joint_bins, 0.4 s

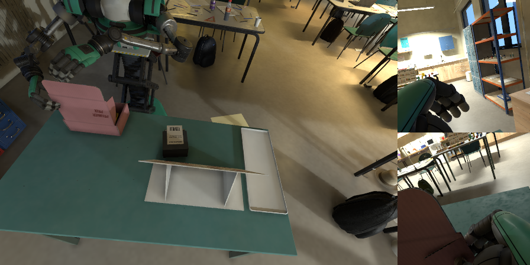R joints 50 41 -39 93 68 -39 56, 637 -89 968, 12 84 -52, 99 -13 1, 0, tips 15 43 121, 21 57 124, 4 59 124, -12 61 122, -27 57 110. L joints 84 38 -61 97 42 -42 65, 658 14 1143, 43 -57 -70, -83 4 -55, 46, tips 15 -17 124, 21 -77 125, 4 -77 125, -12 -78 122, -28 -80 109. Torso joints 230. Base. Camera 1165 472 1557, -62 6 -78, -7 99 13

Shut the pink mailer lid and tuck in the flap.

128 128 128 128 128 128 128 0 128 128 128 128 128 128 128 128 128 128 128 128 128 128 128 116 107 128 112 88 132 149 121 128 128 128 128 128 128 128 128 128 128 128 128 128 128 128 128 128 128 128
